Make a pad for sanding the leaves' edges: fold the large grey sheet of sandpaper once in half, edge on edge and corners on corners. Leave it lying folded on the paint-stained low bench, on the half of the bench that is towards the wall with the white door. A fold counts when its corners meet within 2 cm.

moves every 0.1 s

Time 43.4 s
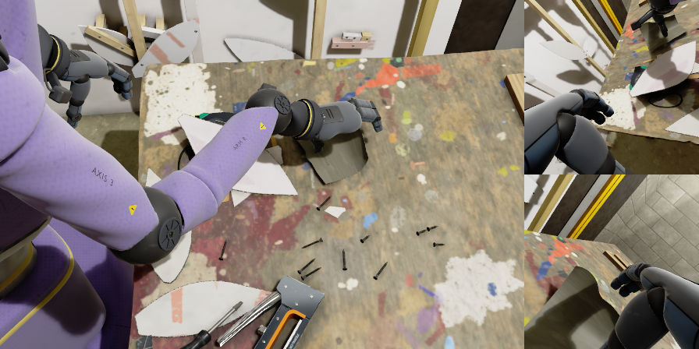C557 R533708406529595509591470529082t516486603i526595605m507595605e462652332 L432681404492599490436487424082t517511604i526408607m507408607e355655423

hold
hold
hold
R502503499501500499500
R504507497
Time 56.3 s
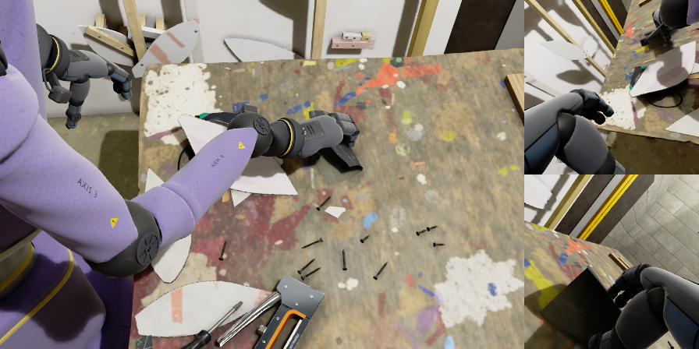C557 R527713403536592513587462532044t517513606i526572606m507572606e456654330 L432681404492599490436487424082t517511604i526408607m507408607e355655423

R496502498504500490500t500509499i500492499m500496500
Rt500503500m500496500
R499500499i500495500m500497500
Rt500499500m500498500
Rm500498500
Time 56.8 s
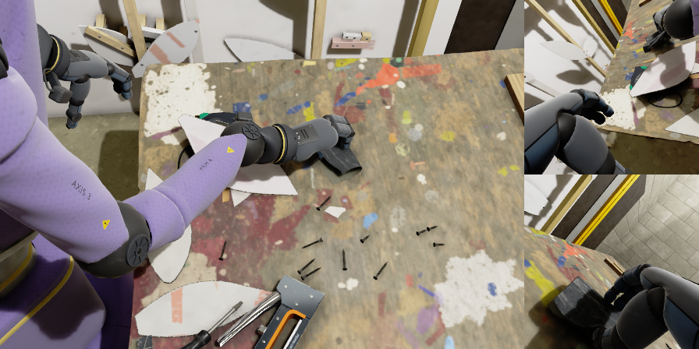C557 R527714403541590515584456531034t517518605i526567606m507567606e452655330 L432681404492599490436487424082t517511604i526408607m507408607e355655423

R500500499499500501500t500499500
R501501499498500506500t500498500
R501502499497500508500
R500502499497500506500
R499501499
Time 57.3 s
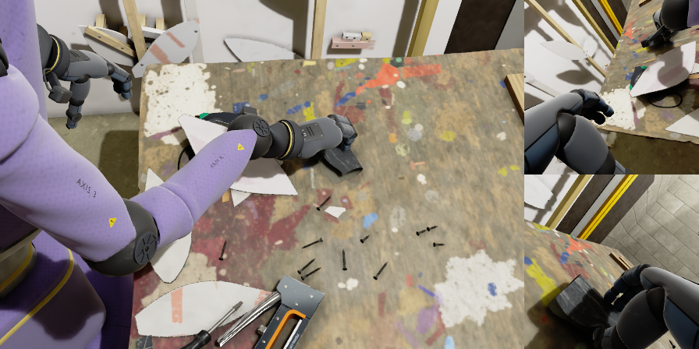C557 R527714403533594512588465532033t517518605i526566606m507566606e455654330 L432681404492599490436487424082t517511604i526408607m507408607e355655423

Ri500499500
hold
hold
R498502498499500503500t500496500i500501500m500501500
R498503498498500505500t500493500i500503500m500503500
Rt500491501i500504500m500504500
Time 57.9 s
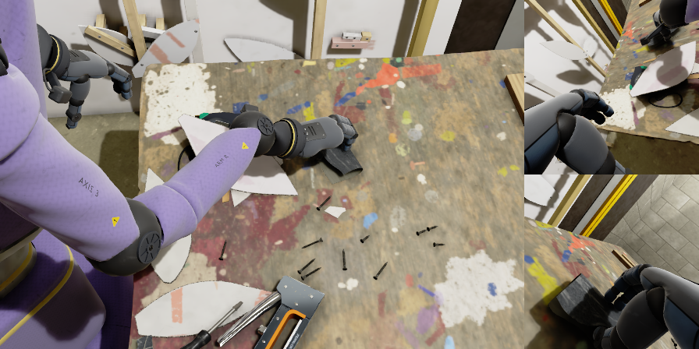C557 R527715403529595511589469533035t517517604i526569606m507569606e456654330 L432681404492599490436487424082t517511604i526408607m507408607e355655423

Rt499490501
Rt499490501i500502500m500502500
Rt499489501
Rt500489501
R497503498t500488501
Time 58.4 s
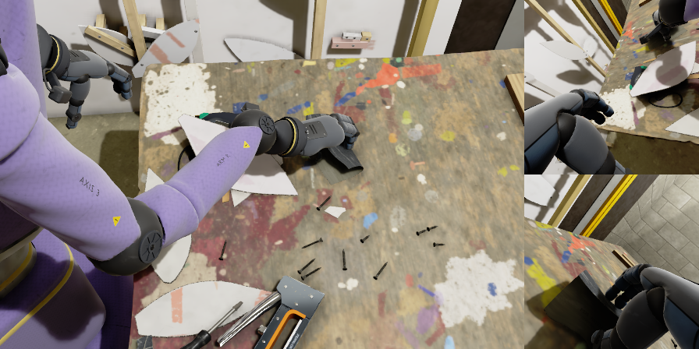C557 R527714404529595511589469533041t517514605i526572606m507572606e456654330 L432681404492599490436487424082t517511604i526408607m507408607e355655423

Rt500488500m500499500
Rt500487500
Rt500487500i500499501
R497504497500500499500t500499500i500495500m500495500
R497504497501500497500t500502500
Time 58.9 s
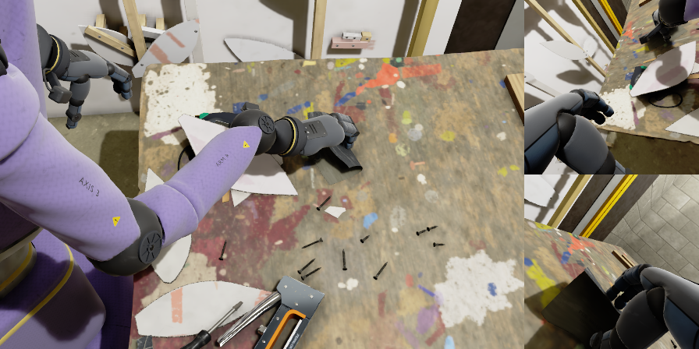C557 R527714404530595511589468533041t517512606i526570606m507570606e456654330 L432681404492599490436487424082t517511604i526408607m507408607e355655423

R497504497502501494500i500495500m500495500
R498504497502501492500t500502500i500498500m500499500
R498504497502500491500t500503500i500498500m500499500
R498504497502500492500e497501501
R498504497502500494500t500503500i500498500m500499500e501500500
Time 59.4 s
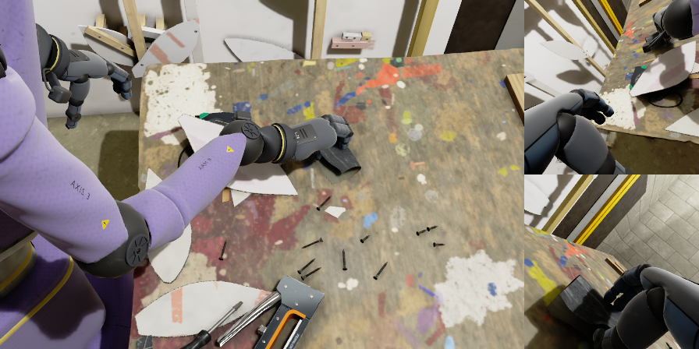C557 R526714403541590515584456531033t516517605i526567606m507567606e452655330 L432681404492599490436487424082t517511604i526408607m507408607e355655423

Ri500497500m500498500
R500503498
Rt500500501i500497500
Rt500499501m500499500
Rt500498501
Rt500498501m500499500
R501503498499501502500t500500501i500497499m500498499
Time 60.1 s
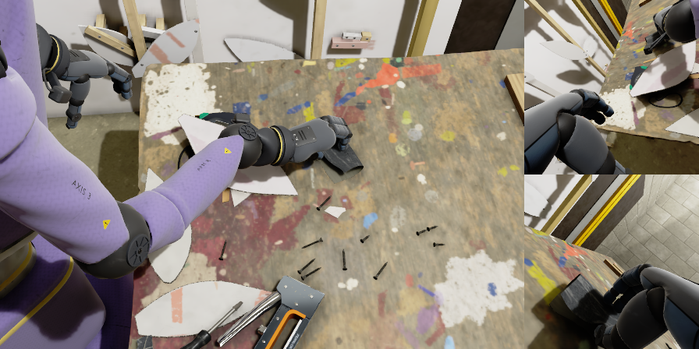C557 R526714403542589516584455531028t517521605i526564607m507564607e453655330 L432681404492599490436487424082t517511604i526408607m507408607e355655423

R501504498497501507500m500498500
R501504498496500509500i500497500m500498500
R501504499496500510500t500499500i500497500m500498500
R501504499497500508500t500499500i500497500
Rm500498500
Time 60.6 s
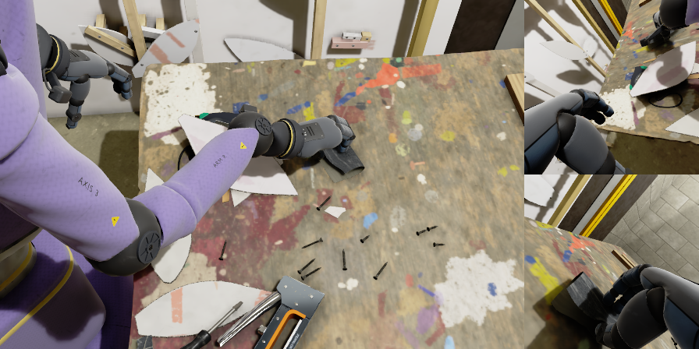C557 R527715404529595511589469532023t517523605i526562606m507562606e456654330 L432681404492599490436487424082t517511604i526408607m507408607e355655423

Rt500498500
hold
R499502498499500500500i500499500
R500501498497500505500t500497501
R500498499495500513500
R500496499493500517500
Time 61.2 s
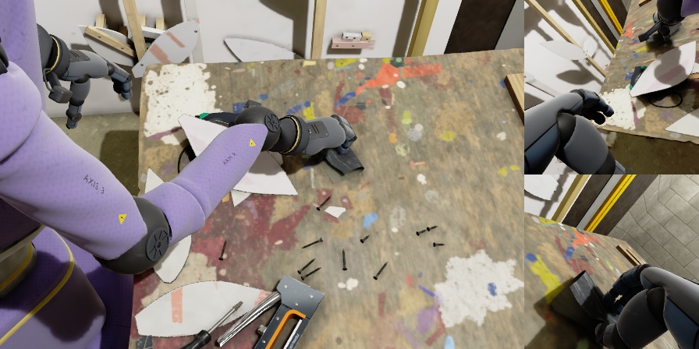C557 R527715403520598507592479533024t517522605i526562607m507562607e460653331 L432681404492599490436487424082t517511604i526408607m507408607e355655423

R501494500493500518500
R501495500493500518500
R501496500494500516500
R500497500496500511500
hold
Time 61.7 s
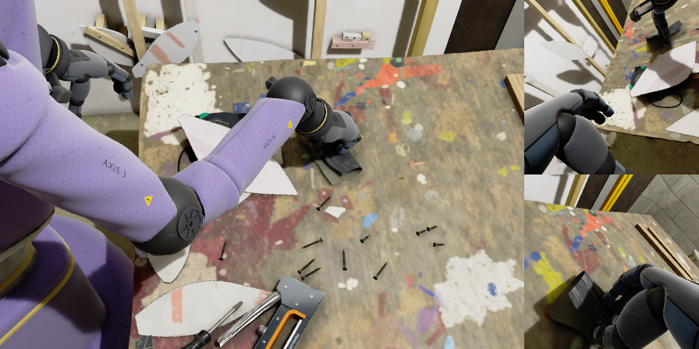C557 R527713403491600497594509534026t517520606i526561606m507561606e469649335 L432681404492599490436487424082t517511604i526408607m507408607e355655423

hold
R499496499500500499500
R499493499501500498500
R499491500501500497500
R500491500502500496500
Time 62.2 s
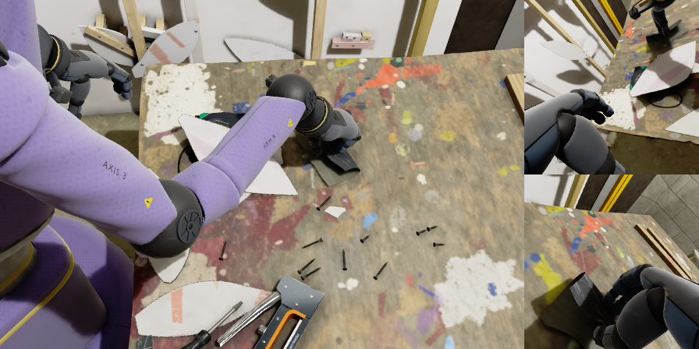C557 R527711403493600497594508534025t517520606i526561606m507561606e468649334 L432681403492599490436487424082t517511604i526408607m507408607e355655423

R501491501502500495500t500499500i500501500m500501500
R501491501502500494500
R500493501
R499496500501500498500t500499500
hold
